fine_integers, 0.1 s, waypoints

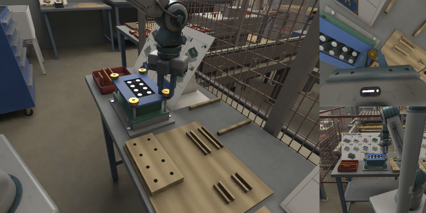R 566 -87 118, 0 0 -100, 26 -97 0, 27. Base. Camera 143 -404 427, 64 51 -57, 64 -76 3
56592,-8681,11809,-31123,-4150,13,2695,0,0,0

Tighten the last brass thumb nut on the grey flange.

56655,-8474,11867,-27439,-15143,-13,4285,15,5,-8
